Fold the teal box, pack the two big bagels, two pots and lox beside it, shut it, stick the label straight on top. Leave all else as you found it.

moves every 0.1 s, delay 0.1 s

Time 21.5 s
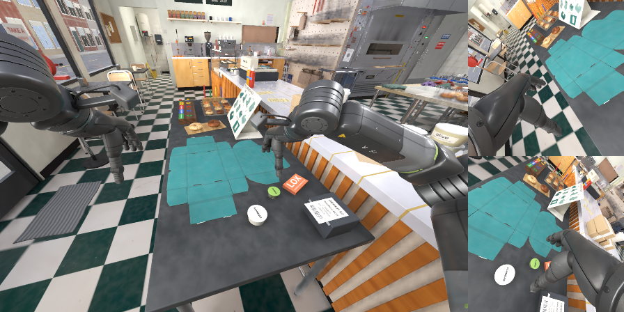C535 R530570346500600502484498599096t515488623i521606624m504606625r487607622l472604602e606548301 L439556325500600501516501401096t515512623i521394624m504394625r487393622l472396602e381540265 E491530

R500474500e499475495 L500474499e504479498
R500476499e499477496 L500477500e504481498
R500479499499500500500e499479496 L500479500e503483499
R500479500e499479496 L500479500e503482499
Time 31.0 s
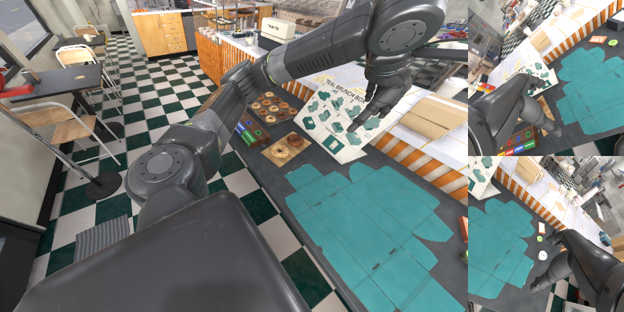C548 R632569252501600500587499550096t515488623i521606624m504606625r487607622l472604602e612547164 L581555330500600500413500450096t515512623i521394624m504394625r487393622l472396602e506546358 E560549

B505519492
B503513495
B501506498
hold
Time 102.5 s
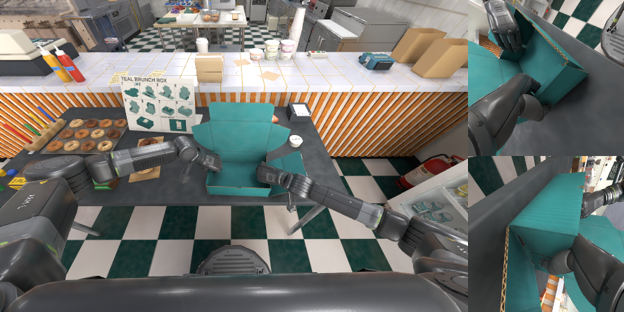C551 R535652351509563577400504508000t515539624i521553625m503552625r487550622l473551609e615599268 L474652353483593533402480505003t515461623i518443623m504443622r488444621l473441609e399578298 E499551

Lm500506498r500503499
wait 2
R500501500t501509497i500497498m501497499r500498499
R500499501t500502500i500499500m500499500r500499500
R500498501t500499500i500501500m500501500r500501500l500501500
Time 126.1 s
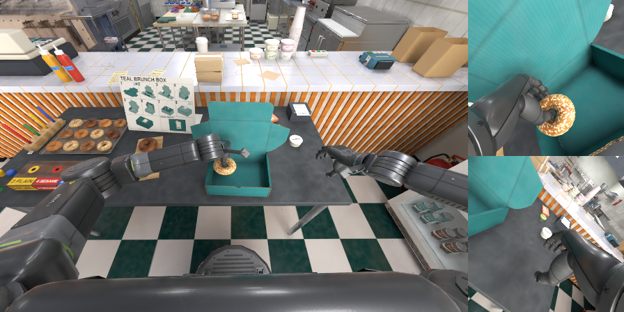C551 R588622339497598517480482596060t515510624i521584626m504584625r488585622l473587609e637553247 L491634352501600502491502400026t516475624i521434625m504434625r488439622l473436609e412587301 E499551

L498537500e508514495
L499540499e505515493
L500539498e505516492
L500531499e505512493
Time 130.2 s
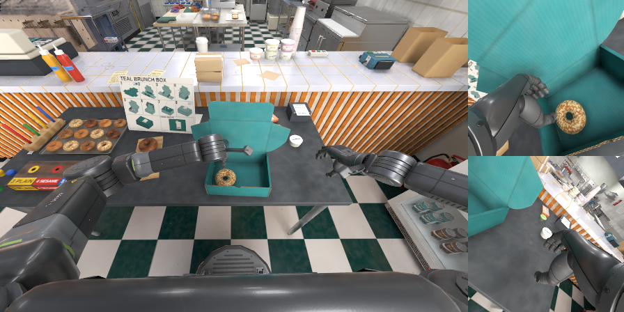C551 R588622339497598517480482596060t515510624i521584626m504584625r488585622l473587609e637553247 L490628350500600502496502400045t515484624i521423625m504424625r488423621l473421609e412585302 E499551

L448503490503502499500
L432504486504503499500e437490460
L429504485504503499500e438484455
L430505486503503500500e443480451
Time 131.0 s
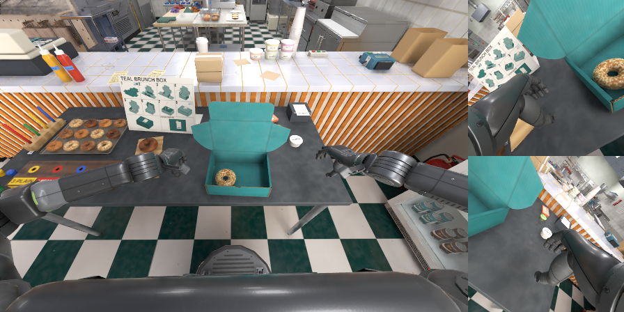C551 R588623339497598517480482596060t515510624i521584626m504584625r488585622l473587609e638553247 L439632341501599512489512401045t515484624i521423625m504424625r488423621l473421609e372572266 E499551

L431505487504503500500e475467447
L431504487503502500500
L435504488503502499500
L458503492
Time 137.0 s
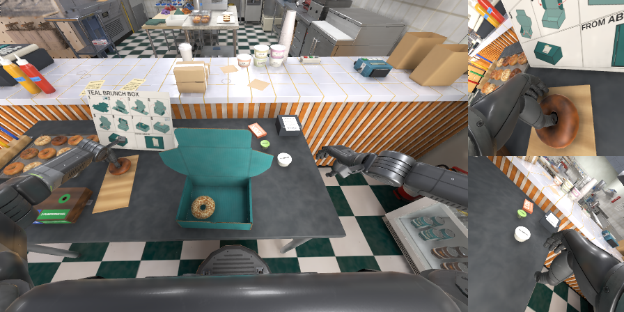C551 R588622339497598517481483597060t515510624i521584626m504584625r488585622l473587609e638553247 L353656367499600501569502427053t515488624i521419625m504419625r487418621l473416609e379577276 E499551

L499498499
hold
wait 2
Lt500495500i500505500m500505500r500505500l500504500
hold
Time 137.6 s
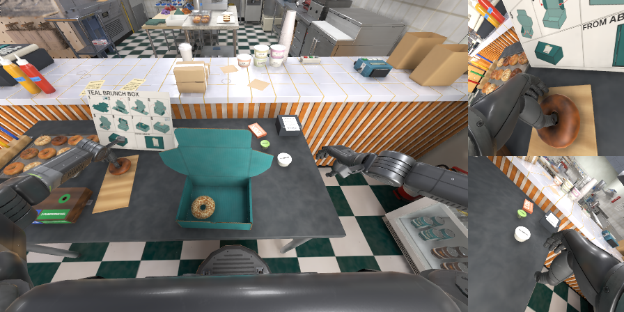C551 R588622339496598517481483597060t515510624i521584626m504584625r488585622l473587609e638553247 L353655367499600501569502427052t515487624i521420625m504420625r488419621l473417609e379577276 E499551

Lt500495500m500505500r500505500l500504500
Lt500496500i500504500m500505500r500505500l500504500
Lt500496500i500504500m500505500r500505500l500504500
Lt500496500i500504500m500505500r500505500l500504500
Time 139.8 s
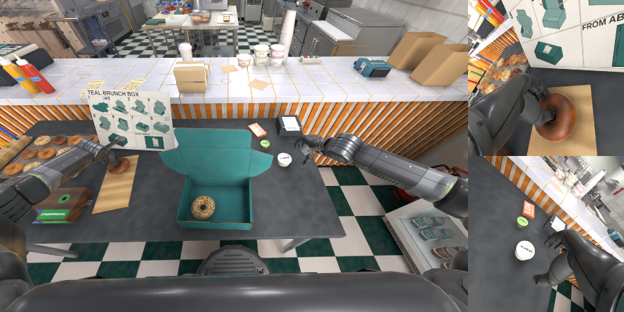C551 R568630365498599511490489599074t515502624i521591626m504592625r488592622l473593608e624576276 L353656367499600501569502427030t515476624i521430625m504431625r488435621l473433609e379577275 E499551

R454516558498506499500e444524560
R454516558498507499500
R455516558497507499500
R457516556497506499500
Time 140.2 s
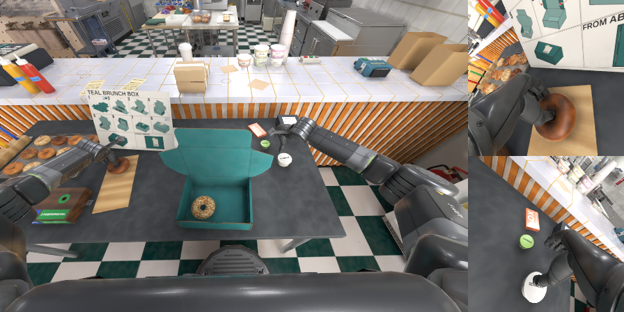C551 R550637388500600506499494600075t515502624i521591626m504592625r488592622l473594608e600584298 L353656367499600501569502427030t515476624i521430625m504431625r488435621l473433609e379577275 E499551

R471510537499504499500
R488503515
R501499502 Lt501493499i500505500m500504500r500501500l500501500
Lt501494499i500504500
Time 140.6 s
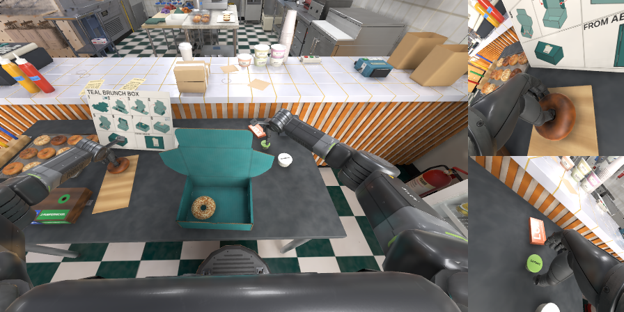C551 R542640397501600505502495600075t515502624i521591626m504592625r488592622l473594608e587584305 L353656366499600501569502427029t515475624i521430625m504431625r488435621l473433609e380577275 E499551

Lm500504499
Lt500492499i500505499m500505499r500502500l500502500
hold
R501499499
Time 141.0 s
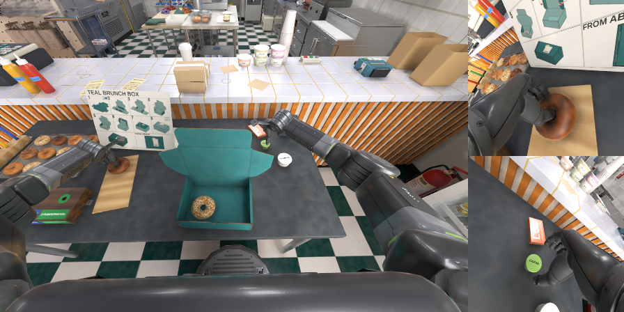C551 R542640398501600505502495600075t515502624i521591626m504592625r488592622l473594608e587584305 L353656366499600501569502427028t516476624i521432625m504433626r488437621l473435609e379577275 E499551

R502499499
L501499499
hold
hold
R502518500
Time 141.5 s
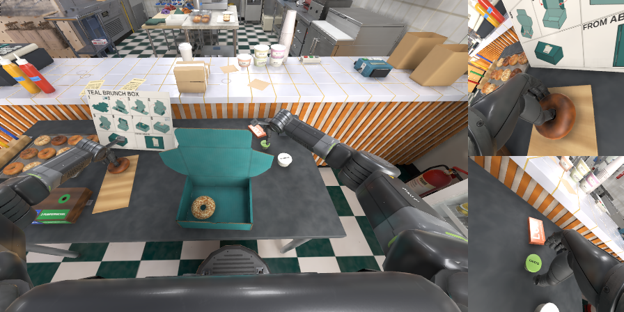C551 R543640398501600505502494600075t515502624i521591626m504592625r488592622l473594608e587584305 L353656367499600501569502427028t516475624i521432625m504433626r488437621l473435609e379577275 E499551

R503536501
R502543499
R501534499e487510499
R501519499 Lt500490498i500505499
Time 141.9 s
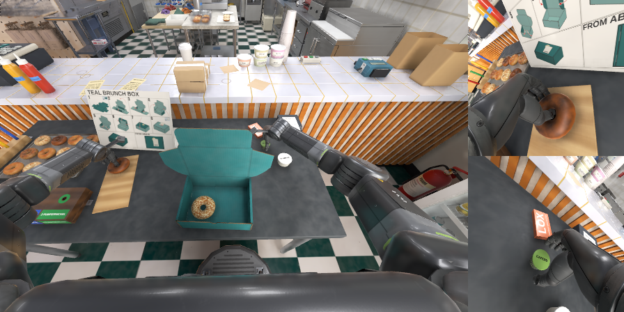C551 R543655398501600505502495600075t515502624i521591626m504592625r488593622l473594608e582590304 L353656367499600501569502427028t516475624i521432625m504433626r488437621l473435609e379577275 E499551

Lt500492498i500504499
hold
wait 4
R501498499
hold
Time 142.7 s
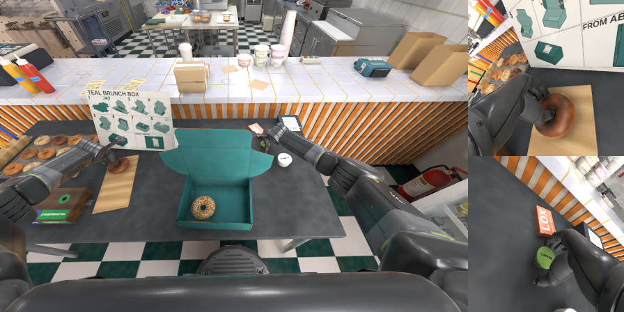C551 R543657398501600505502495600075t515502624i521591626m504592625r488593622l473594608e582590304 L353656367499600501569502427027t516475624i521432625m504433626r488437621l473435609e380577275 E499551

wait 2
Rt500505500i500496500m500495500r500495500l500496502
hold
Rt500505500i500496500m500495500r500495500l500496501
Rt500505500i500496500m500495500r500495500l500494500
Ri500496500m500495500r500495500
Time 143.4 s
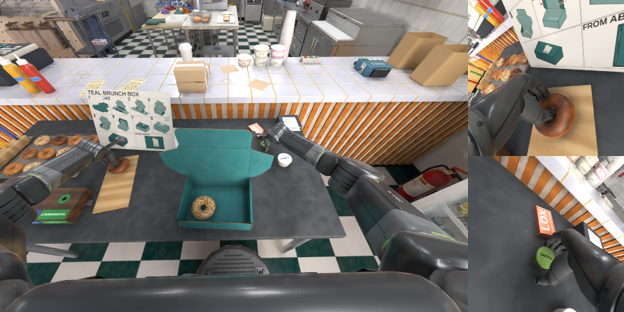C551 R543657398501600505502495600065t515507624i521587626m504586625r488587622l473589609e582590304 L353656367499600501569502427027t516475624i521432625m504433626r488437621l473435609e380577275 E499551

Rt500504500i500496500m500495500r500495500l500495500
Rt500504500i500496500m500495500r500495500l500494500
Rt500504500i500495500m500495500r500495500l500494500
Rt500504500i500495500m500495500r500495500l500494500
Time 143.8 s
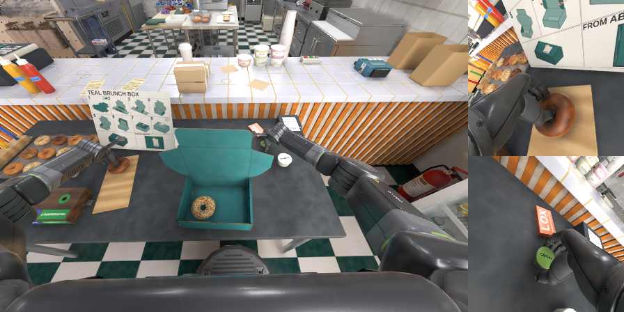C551 R543657398501600505502495600054t515512624i521582626m504580625r488581622l473581609e582590304 L353656367499600501569502427027t516475624i521432625m504433626r488437621l473435609e380577275 E499551

Rt500504500i500495500m500495500r500495500l500494500
Rt500504500i500495500m500495500r500495500l500494500
Rt500504500i500494500m500495500r500495500l500494500
Rt500504500i500494500m500495500r500495500l500495500
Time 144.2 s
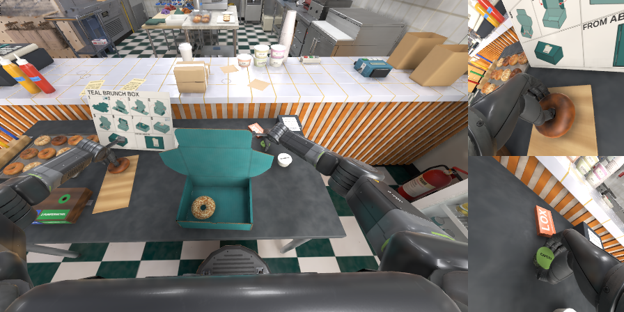C551 R543657398501600505502495600043t515516624i521576626m504574625r488575622l473573609e582590304 L353656367499600501569502427027t516475624i521432625m504433626r488437621l473435609e380577275 E499551

Rt500499500i500494500m500495500r500495500l500495500
Rt500502500i500498500m500499500r500495500l500498500 Lt499494499m500504498
Rt501508499i500497499
Rt501515498i499496499m500500499
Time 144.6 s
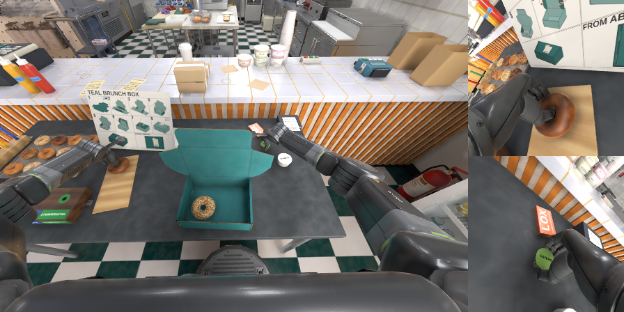C551 R543656398501600505502495600041t515515625i521572626m504571626r488568622l473568609e582590304 L353656367499600501569502427027t515475624i521432625m504433625r488437621l473435609e380577275 E499551

Rt501515498i499494499m500498499
Rt501514498i499491499m500495499r500499500
Ri500490498m501494499r500498500l500499500
hold
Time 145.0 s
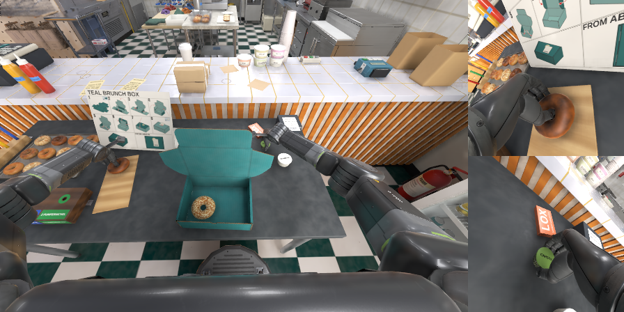C551 R543657398501600505502495600038t515519624i521573626m503572626r488567622l473569609e582590304 L353656366499600501569501427027t515475624i521432625m504433625r488437621l473435609e380577275 E499551

Rt500513498
hold
R501494498 L502495498
R502473495500499501500 L508476495500503500500
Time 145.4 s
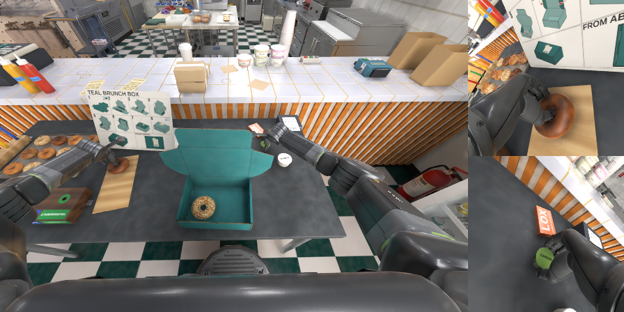C551 R543657398501600505502495600038t515519625i522573626m504571626r488565622l472568609e582590304 L353656366499600501569501427027t515475624i521432625m504433625r488437621l473435609e379577275 E499551

R503449490500498501500 L517456491500508500500t501492499r500501500l500501500
R506436477500495500500 L535456481501516500500
R508438465500492500500e545478487 L553470471500524500500t501490498i500505499m500504499
R510442457500491500500e546477483 L564483464500529500500t501489497e482479466
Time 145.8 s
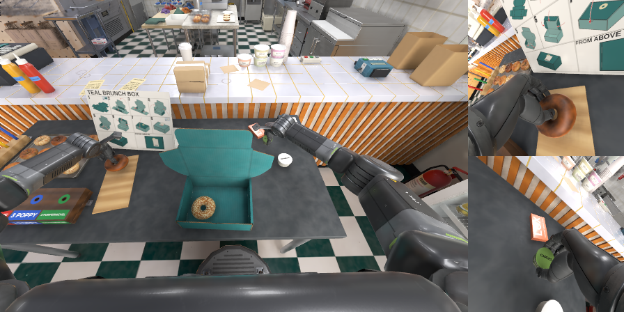C551 R545638392500600506498494600038t515518625i522573626m504571626r488565622l472568609e597583301 L363643361499600502557502418026t515475625i521433625m504434625r488438621l473436609e371569263 E499551

R510445455499490500500e542476481 L567487464500531500500t501488497i500506499
R510446455499489500500e538477479 L568489463499531499500
R510449457499490500500e533476480 L569490464499532499500
R507466471499493500500 L569489463499532499500
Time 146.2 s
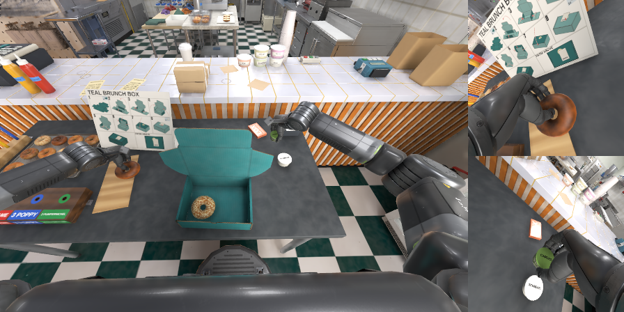C551 R548616375500600506484494599038t515518625i522573626m504571626r488565622l472568609e612574293 L389638348499600502519502402026t515474624i521433625m504434625r488438621l473436609e366562253 E499551

R503485487 L564490465500530500500
Rt502514497 L542493477500520500500
L518497491
L503499499
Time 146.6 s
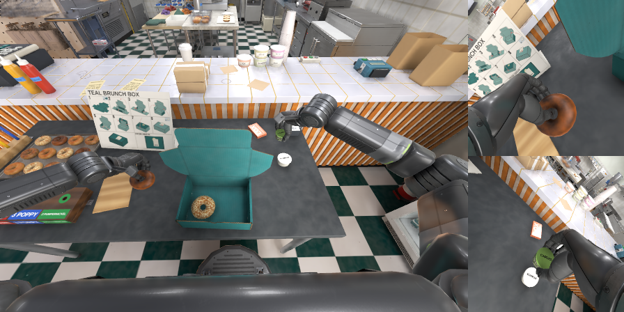C551 R549610370500600506480494598038t515519624i522573626m504571626r488565622l472568609e614572292 L409635337500600502485502401025t515474624i521433625m504434625r488438621l473436609e365560250 E499551

hold
hold
hold
hold
L502499499
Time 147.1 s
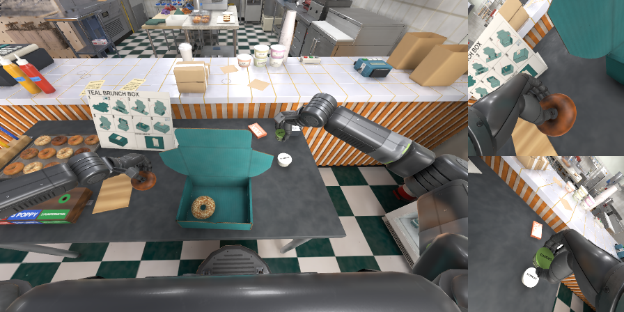C551 R549610370500600505480495598038t516519624i522573626m504571626r488565622l472568609e614572292 L409635337500600502485502401025t515474624i521433625m504434625r488438621l473436609e365560250 E499551

hold
hold
hold
B496498500
B486493500
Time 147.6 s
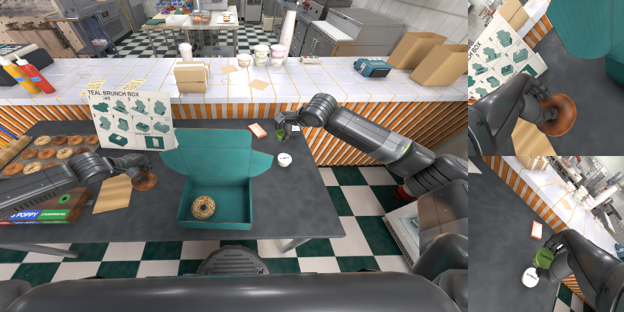C551 R549610370500600505480495598038t516519624i522573626m504571626r488565622l472568609e615572291 L410635337500600502485502401025t515474624i521433625m504434625r488438621l473436609e366560249 E499551

B472486500
B459480499
B453477499
B454478499
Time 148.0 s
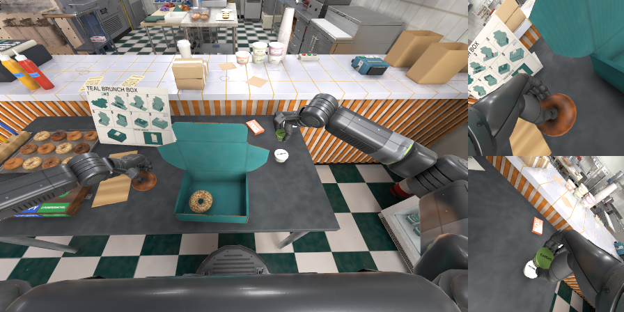C551 R550610368500600505480495598038t516519624i522573626m504571626r488565622l472568609e618571286 L411635335501600502485502401025t515474624i521433625m504434625r488438621l473436609e367559245 E499551

B461481500
L498502506 B475488500
L498503507499500499500 B490495500
hold
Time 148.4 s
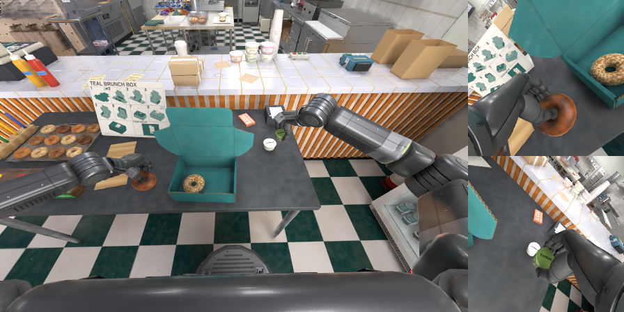C550 R549609371499600506480494598038t516519624i522573626m504571626r488565622l472568609e613572295 L409634338500600503485503401025t515474624i521433625m504434625r488438621l473436609e364560253 E499551

L497502504
hold
Rt500514498m500495498
hold
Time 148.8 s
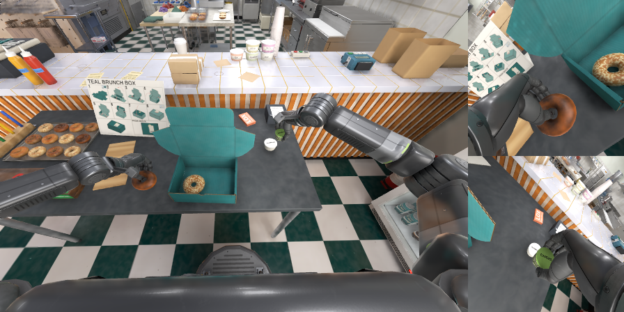C551 R549610370500600505480495598038t516519624i522573626m504571626r488565622l472568609e615572291 L410635336501600501485501401025t515474624i521433625m504434625r488438621l473436609e366560249 E499551

hold
hold
hold
hold
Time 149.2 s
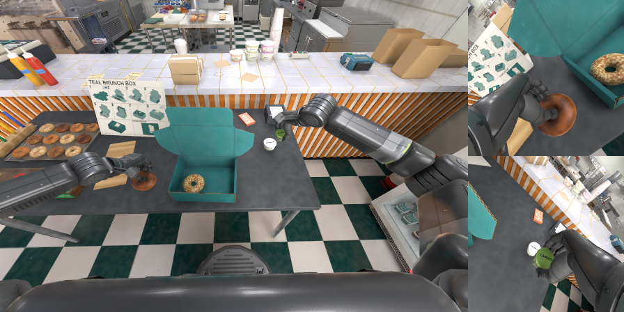C551 R549610370500600505480495598038t515518624i521572626m504571625r488565622l472568609e614572292 L410635337501600502485502401025t515474624i521433625m504434625r488438621l473436609e365560250 E499551

hold
R486502472501502500500
R470504447502503500500
R457505437503502500500
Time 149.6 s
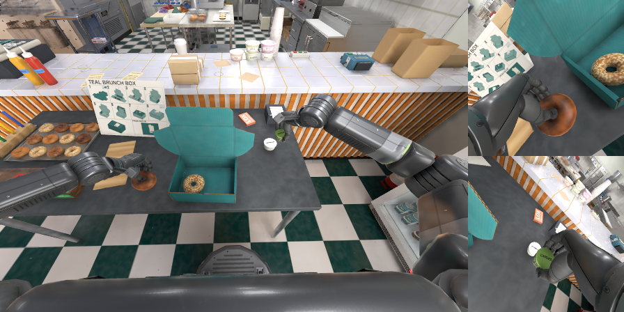C551 R548610367500600506481494598038t515518624i521572626m504571625r488565622l472568609e615572291 L410635337501600502485502401025t515474624i521433625m504434625r488438621l473436609e365560250 E499551

R450504444
R441507457501501499500e464520525
R434510470e448521533
R429514486500502500500e436522534
